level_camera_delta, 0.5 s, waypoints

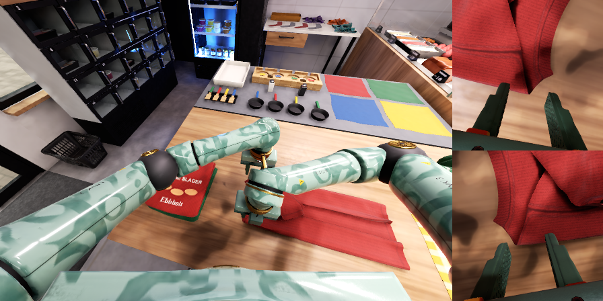R 80 496 133, 0 100 0, 98 0 -19, 40. L 107 500 291, 0 100 -2, -98 0 18, 41. Base. Head 0 52. Camera 1352, 0 78 62, 100 0 0

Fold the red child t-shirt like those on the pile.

R494506499500507500500 L509507498501507499500 B500500500 E501500
